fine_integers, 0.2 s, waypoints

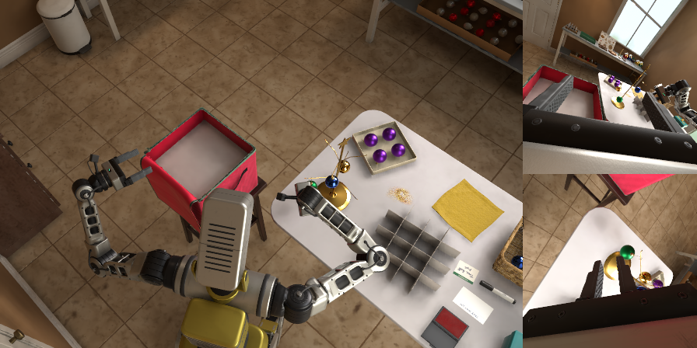R 440 -149 1022, 38 18 -91, 83 38 42, 22. L 373 393 1180, 75 -66 -7, -61 -73 31, 110. Base. Camera -325 -254 2569, 47 15 -87, 26 -97 -3
43956,-14923,102192,15507,24138,5380,2196,37278,39278,117983,18653,-3869,15444,11000,0,0,0

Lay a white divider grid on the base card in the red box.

42189,-20109,99831,17017,23395,3933,2596,37286,39263,118011,18663,-3864,15445,11000,-21,-2,-3
